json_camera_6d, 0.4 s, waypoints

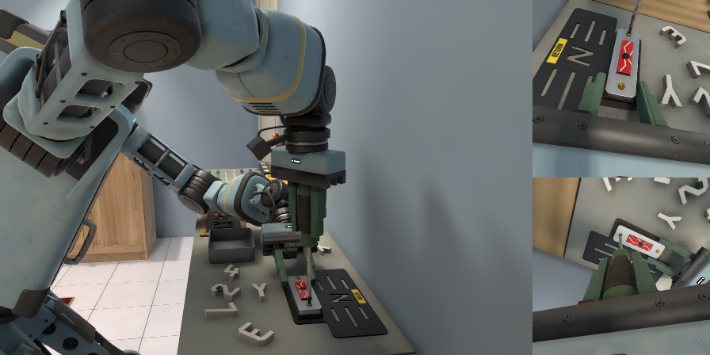R 64 75 678, 3 97 23, -70 -14 70, 29. L 58 188 808, 12 67 -73, -99 5 -12, 42. Base. Camera 381, -1 -98 -22
{"right": {"position": [0.064, 0.075, 0.678], "rotation": [-0.717, 0.177, -0.675, -0.697, -0.145, 0.702], "gripper": 0.029}, "left": {"position": [0.058, 0.188, 0.808], "rotation": [0.042, -0.738, -0.673, -0.992, 0.050, -0.116], "gripper": 0.042}, "base": [0.000, 0.000, 0.000]}

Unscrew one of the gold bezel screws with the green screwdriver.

{"right": {"position": [0.065, 0.080, 0.676], "rotation": [0.009, 0.224, -0.975, -1.000, 0.023, -0.003], "gripper": 0.000}, "left": {"position": [0.059, 0.188, 0.808], "rotation": [0.044, -0.737, -0.675, -0.992, 0.048, -0.116], "gripper": 0.030}, "base": [0.000, 0.000, 0.000]}
